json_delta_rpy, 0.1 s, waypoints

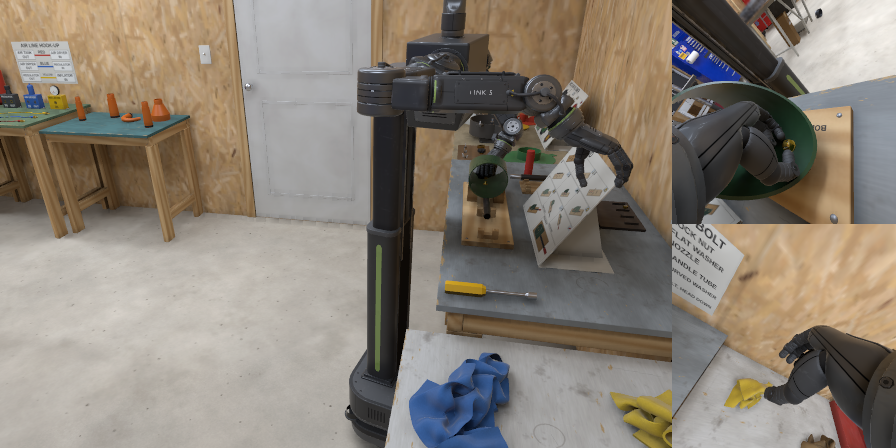R 463 -436 1251, 21 0 -98, 98 1 21, 45, tips 12 11 105, 18 67 105, 3 68 105, -11 68 102, -23 70 92. L 131 339 937, 0 0 -100, 58 81 0, 9, tips 14 -23 90, 15 -53 91, 5 -36 61, -8 -34 55, -18 -33 50. Base. Camera 408 -1439 1595, -41 80 -43, 90 44 -3

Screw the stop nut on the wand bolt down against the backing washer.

{"right": {"position": {"x": -1.6, "y": 0.2, "z": 0.8}, "rotation": {"roll": 0.0, "pitch": -0.1, "yaw": 0.0}, "grip": 0.54, "thumb": {"thumb_x": 0.0, "thumb_y": -0.9, "thumb_z": 0.0}, "middle": {"middle_x": 0.0, "middle_y": -0.1, "middle_z": 0.0}, "ring": {"ring_x": 0.0, "ring_y": -0.2, "ring_z": 0.0}, "little": {"little_x": 0.0, "little_y": 1.0, "little_z": 0.0}}, "left": {"position": {"x": -0.6, "y": 3.3, "z": 0.4}, "rotation": {"roll": 0.4, "pitch": -0.1, "yaw": 44.8}, "grip": 0.04, "thumb": {"thumb_x": 0.3, "thumb_y": -1.5, "thumb_z": 0.2}, "index": {"index_x": -0.5, "index_y": -1.3, "index_z": 0.9}, "middle": {"middle_x": 0.3, "middle_y": -0.3, "middle_z": 1.2}, "ring": {"ring_x": 0.0, "ring_y": 0.0, "ring_z": 0.2}, "little": {"little_x": 0.1, "little_y": 0.0, "little_z": 0.2}}, "base": {"forward": 0.9, "left": 0.3, "turn_left": 0.0}}
